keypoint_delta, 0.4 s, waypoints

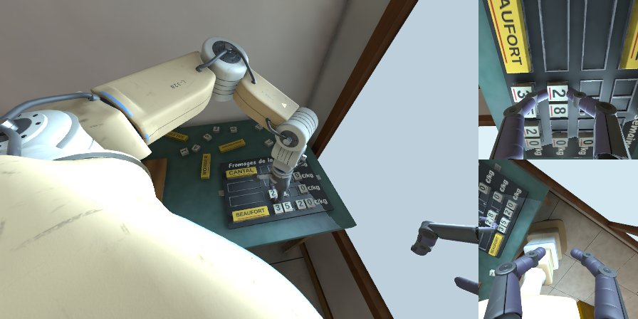R 316 295 21, 0 100 0, 64 0 -77, 40, tips 0 -29 146, 0 28 147. L 126 540 261, 1 100 -1, -18 1 98, 25, tips 0 20 145, 0 -21 146. Base. Head 40 52. Camera 1429, 0 79 61, 100 0 0

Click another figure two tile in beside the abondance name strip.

R500500500503500497498500504t500500500i500500500 L500493500498501508501501492t500505500i500496500 B500500500
